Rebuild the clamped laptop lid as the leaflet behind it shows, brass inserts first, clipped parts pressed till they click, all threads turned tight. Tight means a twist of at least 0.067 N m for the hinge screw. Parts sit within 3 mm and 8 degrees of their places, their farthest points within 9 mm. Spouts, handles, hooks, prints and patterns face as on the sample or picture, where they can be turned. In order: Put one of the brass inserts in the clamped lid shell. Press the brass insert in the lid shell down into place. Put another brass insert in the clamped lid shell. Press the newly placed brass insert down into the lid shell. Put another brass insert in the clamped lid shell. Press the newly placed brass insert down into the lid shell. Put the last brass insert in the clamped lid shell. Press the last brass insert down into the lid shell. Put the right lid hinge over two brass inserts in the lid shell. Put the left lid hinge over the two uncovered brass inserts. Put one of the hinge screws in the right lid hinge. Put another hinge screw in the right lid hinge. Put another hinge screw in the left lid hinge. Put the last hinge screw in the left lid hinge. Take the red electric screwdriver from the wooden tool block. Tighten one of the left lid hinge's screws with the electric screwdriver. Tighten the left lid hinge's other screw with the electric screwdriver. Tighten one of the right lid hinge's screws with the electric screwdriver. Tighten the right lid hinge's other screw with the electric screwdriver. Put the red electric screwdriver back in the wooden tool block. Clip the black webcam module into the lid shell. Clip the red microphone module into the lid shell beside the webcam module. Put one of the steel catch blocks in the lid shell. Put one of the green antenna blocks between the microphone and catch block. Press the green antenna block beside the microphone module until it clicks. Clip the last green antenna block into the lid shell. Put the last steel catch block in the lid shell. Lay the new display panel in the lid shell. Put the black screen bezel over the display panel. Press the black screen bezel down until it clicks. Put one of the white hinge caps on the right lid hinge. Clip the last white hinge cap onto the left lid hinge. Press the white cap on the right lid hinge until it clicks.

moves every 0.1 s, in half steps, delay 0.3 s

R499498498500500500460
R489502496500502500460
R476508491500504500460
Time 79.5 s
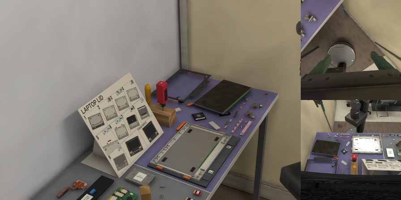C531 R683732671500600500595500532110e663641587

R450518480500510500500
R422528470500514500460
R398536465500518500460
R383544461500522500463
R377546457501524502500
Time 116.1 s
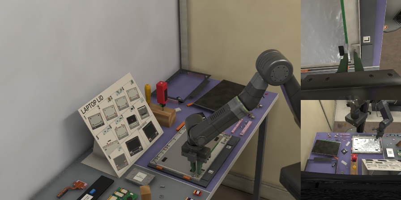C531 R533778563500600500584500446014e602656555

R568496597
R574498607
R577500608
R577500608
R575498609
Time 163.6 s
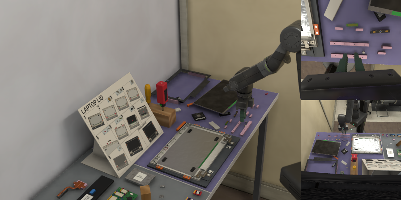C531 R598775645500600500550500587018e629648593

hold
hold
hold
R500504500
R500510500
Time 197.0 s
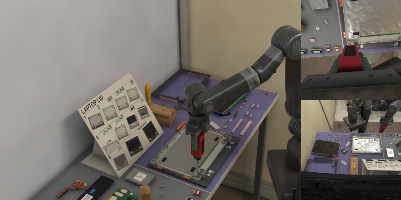C531 R533743558500600500554500584042e616643569

hold
hold
hold
hold
hold
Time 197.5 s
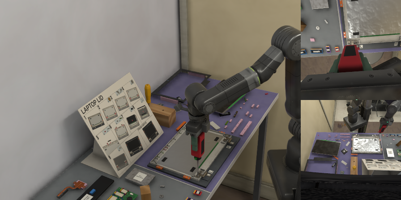C531 R533743558500600500553500585042e616643568

hold
hold
hold
R503496503
R504488505
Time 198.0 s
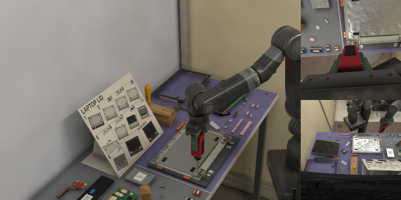C531 R533743557500600500552500585042e616643568

R507482510
R512478517
R517478523
R520480526
R511496515
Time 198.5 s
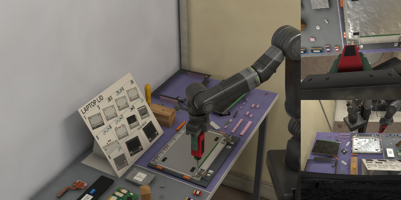C531 R533743558499600498553502585042e617643570

hold
hold
hold
R503500501
R500502500
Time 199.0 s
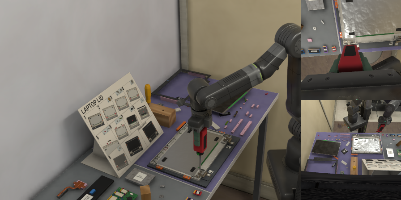C531 R536740562500600500554500584042e619642571

R500506500
R503510501
R503512503
R503512501
R503514501
hold
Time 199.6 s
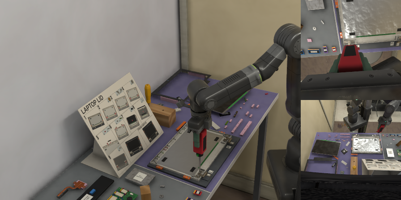C531 R536742562500600500554500584042e618642570

hold
hold
hold
hold
hold
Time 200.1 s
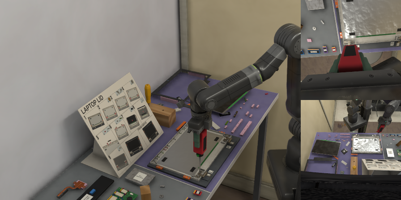C531 R536742561500600500554500584042e618642570

hold
hold
hold
hold
hold
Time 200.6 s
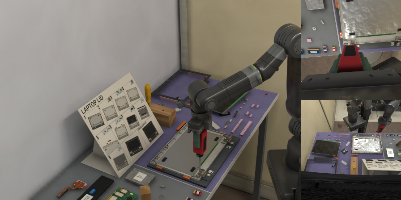C531 R536742561500600500554500584042e618642570

hold
hold
hold
hold
hold
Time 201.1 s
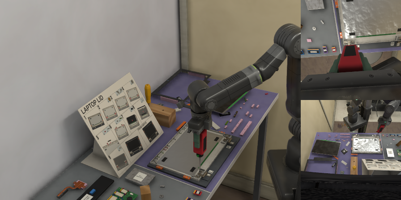C531 R536742561500600500554500584042e618642570

hold
hold
hold
hold
hold
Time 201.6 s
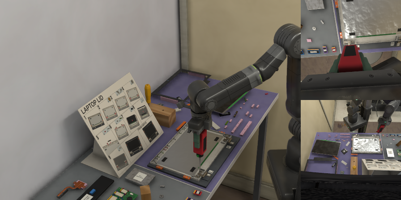C531 R536743561500600500554500584042e618642570

hold
hold
hold
hold
hold
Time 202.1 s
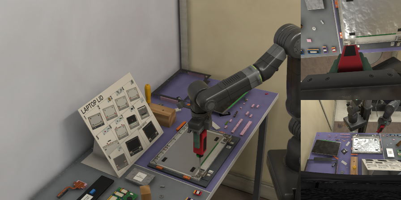C531 R536743561500600500554500584042e618642570

hold
hold
hold
hold
hold
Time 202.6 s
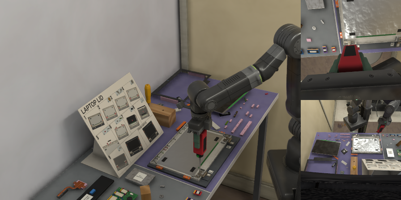C531 R536743561500600501553499585042e618643570

hold
hold
hold
hold
R503494503
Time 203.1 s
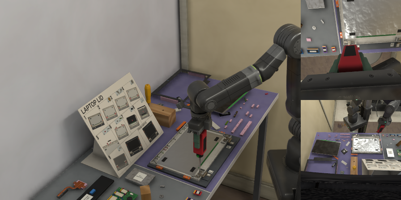C531 R536743561500600500553500585042e618642570

R504478505
R510466513
R519456529
R537460556
R551490578
R563500597
R571500611
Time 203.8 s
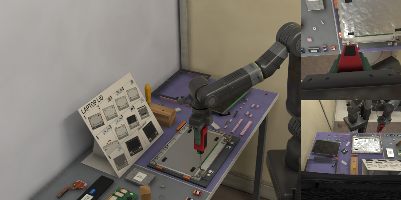C531 R538737565500600500554500584042e624641573

R576498616
R576498616
R575498614
R570498607
R557500587
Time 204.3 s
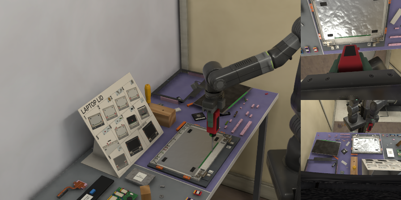C531 R556737593500600499554501584042e640638580

R542504563
R525514537
R512520517
R504514505
hold
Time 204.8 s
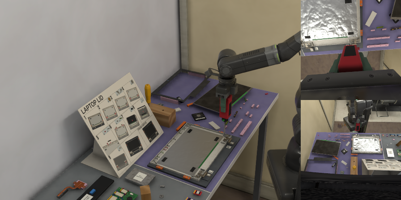C531 R571738616500600500554500584042e646638580

hold
hold
hold
R500498500
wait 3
R500502500
R500504500
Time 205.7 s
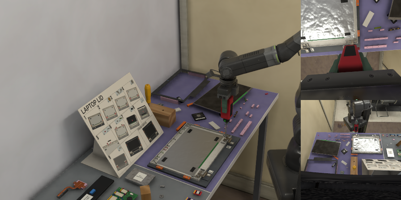C531 R571740617500600500554500584042e644638581

R502508499
R502510499
R503510501
R503512501
hold
hold
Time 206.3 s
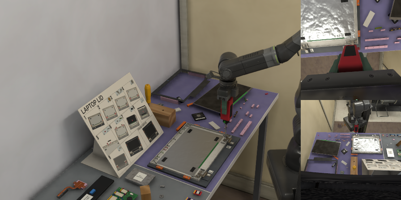C531 R571742616500600500554500584042e643638581

hold
hold
hold
R503512501
hold
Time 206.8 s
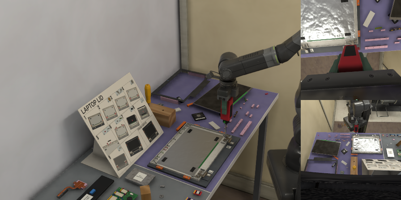C531 R571742617500600500554500584042e643638581

hold
hold
hold
hold
hold
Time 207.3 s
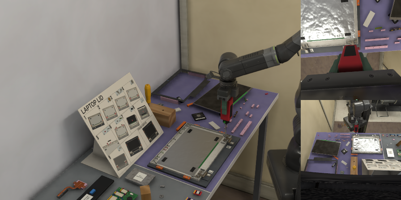C531 R571742617500600500554500584042e643638581

hold
hold
hold
hold
hold
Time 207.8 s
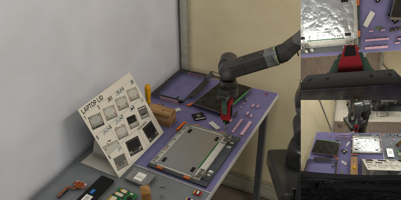C531 R571742617500600500554500584042e643638581

hold
hold
hold
hold
hold
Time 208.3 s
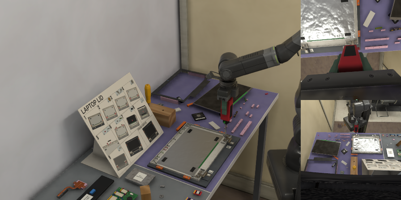C531 R571742617500600500554500584042e643638581

hold
hold
hold
hold
hold
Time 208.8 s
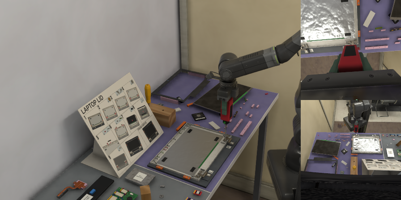C531 R571743617500600500554500584042e643638581

hold
hold
hold
hold
hold
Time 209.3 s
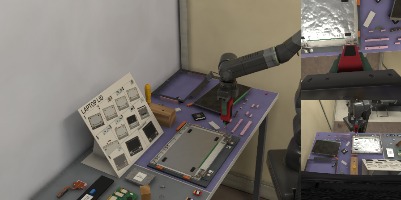C531 R571743616500600500553500585042e643638581

hold
hold
hold
hold
hold
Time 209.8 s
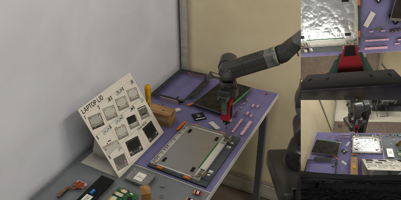C531 R571743616500600500553500585042e643638581

R503498501
R503488503
R508484508
R511480515
R516480522
R519482524
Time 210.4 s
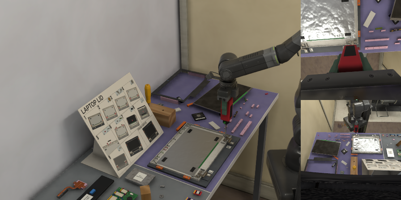C531 R571743617500600499553501585042e644638581

R510496513
hold
hold
hold
R502500499
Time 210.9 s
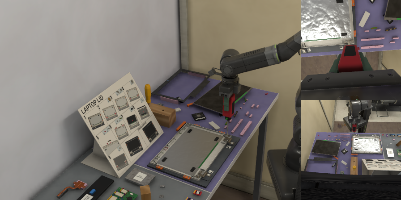C531 R574740621500600500554500584042e645638581

R500502500
R500506500
R503510501
R503512501
R503512501
hold
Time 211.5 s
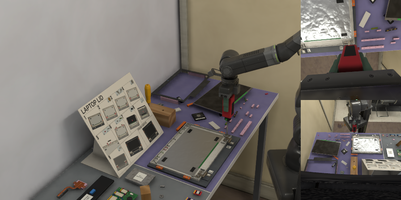C531 R574742621500600500554500584042e644638581

hold
hold
hold
hold
hold
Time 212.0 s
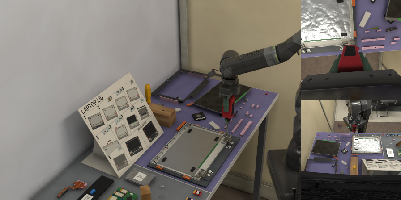C531 R574742621500600500554500584042e644638581

hold
hold
hold
hold
hold
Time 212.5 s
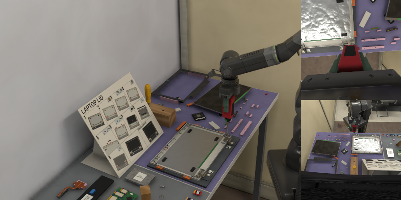C531 R574742621500600500554500584042e644638581

hold
hold
hold
hold
hold
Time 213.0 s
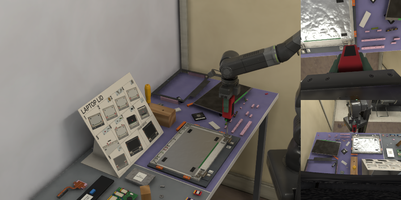C531 R574742621500600500554500584042e644638581

hold
hold
hold
hold
hold
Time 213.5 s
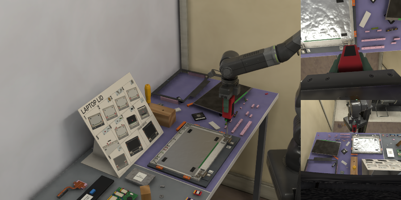C531 R574742621500600500554500584042e644638581

hold
hold
hold
hold
hold
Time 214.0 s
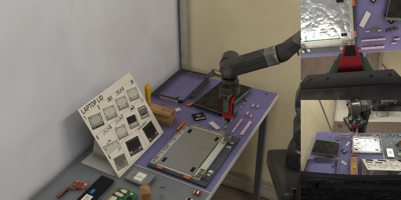C531 R574743621500600500554500584042e643638581

hold
hold
hold
hold
hold
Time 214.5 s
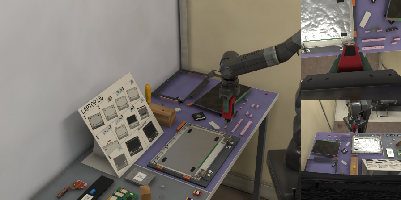C531 R574743621500600500554500584042e643638581

hold
hold
hold
hold
hold
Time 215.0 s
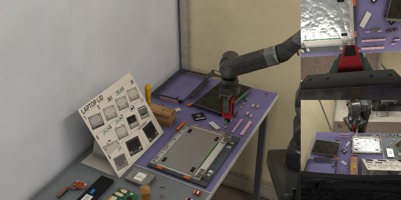C531 R574743621500600500553500584042e643638581

hold
hold
hold
hold
hold
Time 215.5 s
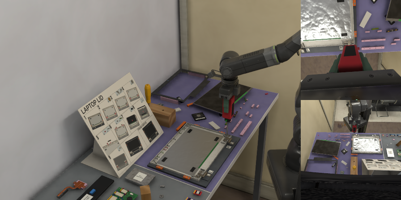C531 R574743620500600500552500585042e644638581

hold
hold
hold
hold
hold
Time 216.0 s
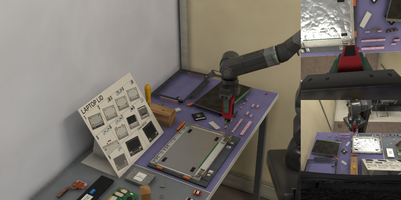C531 R574743620500600500552500585042e644638581

hold
R503492501
R501478502
R492460508
R480444515
R457460527
R432480544
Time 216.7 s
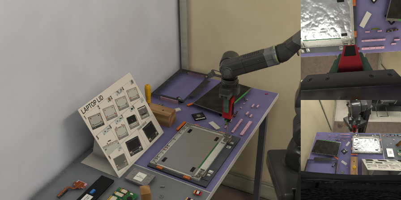C531 R573740621500600500554500584042e644638581

R408484559
R396480566
R393480570
R393480570
R393478570
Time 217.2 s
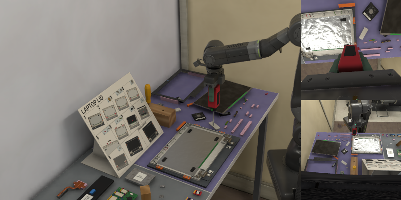C531 R550731636501600500554500584042e626640588

R392478568
R392478568
R392478568
R401478564
R415482556
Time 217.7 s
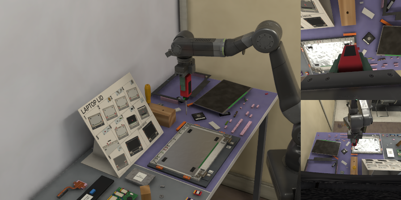C531 R523727653501600500554500584042e599652602

R437492540
R459506526
R480526513
R493544503
R499550498
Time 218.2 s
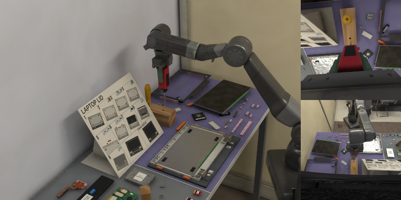C531 R503725666501600500554500584042e578671613

R504550498
R504550500
R502548499
R502540499
R502530499
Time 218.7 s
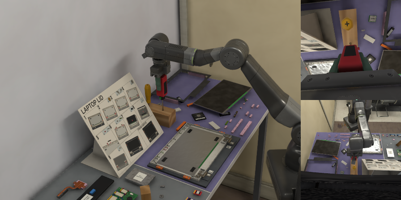C531 R502739667500600499554500584042e577672613

R502514499
hold
hold
hold
hold
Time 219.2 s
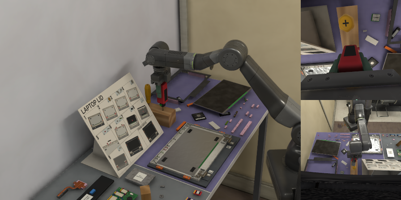C531 R501746667500600499554500584042e576673614

R504496498
hold
R504494498
hold
hold
hold
R502498499500500500525
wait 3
R504498498
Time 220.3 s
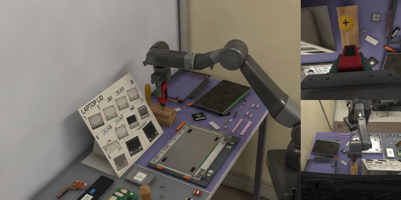C531 R502746667500600499554500584042e576673614

hold
R502492499
R502476499
R502454499
R504434498
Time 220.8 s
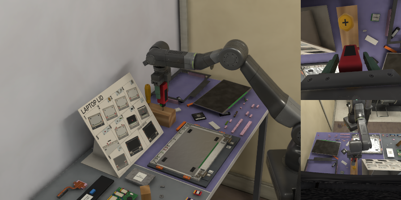C531 R502745667500600500554500584067e577673614

R504424498
R502422499
R508434499
R521456498
R540480496
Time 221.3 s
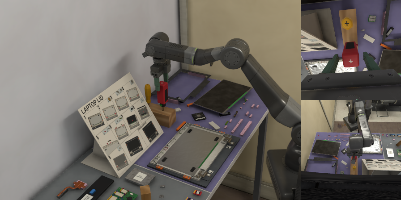C531 R502730667500600500554500584067e578671613

R559504494500498500500
R571520493
R576526494500498500500
R579530497
R584534497500498500500
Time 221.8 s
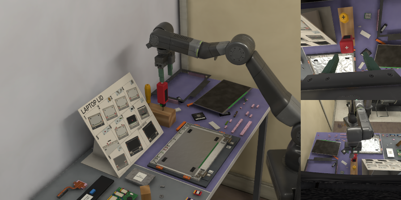C531 R511724666500600500553500585067e588662610

R588538497500496500500
R592542497
R596548500500496500500
R600552501
R604558503502496499500
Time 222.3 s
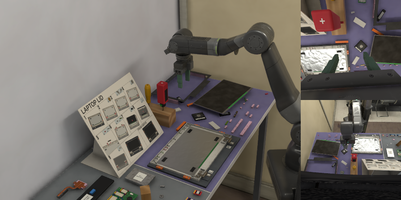C531 R533734665500600500551500586067e603651607

R609566506502496499500
R612572508500496500500
R613574510500496500500
R613574510499496498500
R612574508499496498500
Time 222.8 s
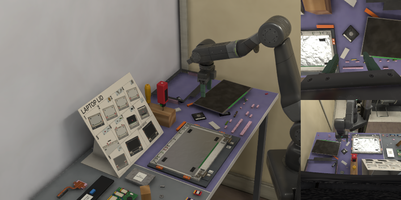C531 R561751666500600500548500588067e616646606

R601570507502496499500
R580564505
R552554504500498500500
R525542502
R509526501
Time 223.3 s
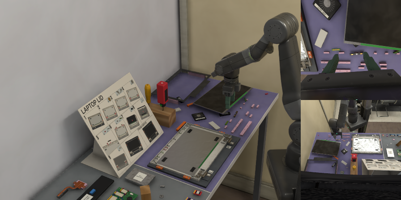C531 R590771669500600500545500589067e620646612

R504512498
hold
hold
R500508500
R500516500
